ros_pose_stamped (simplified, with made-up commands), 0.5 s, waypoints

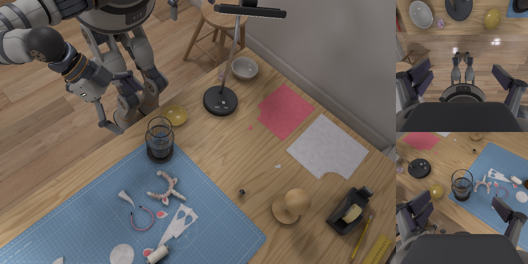R 460 -299 202, 56 37 -74, 56 -83 0, 120. L 344 7 281, 0 0 -100, 0 -100 0, 120. Camera 815 -494 808, -29 40 -87, 69 72 10
right_pose: {position: {x: 0.4595, y: -0.2994, z: 0.2015}, orientation: {x: -0.893, y: -0.274, z: -0.343, w: 0.104}}
right_gripper: {position: 0.1199}
left_pose: {position: {x: 0.3438, y: 0.0073, z: 0.2805}, orientation: {x: 1.000, y: 0.000, z: 0.000, w: 0.000}}
left_gripper: {position: 0.1200}

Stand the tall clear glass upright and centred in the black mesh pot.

finished: true
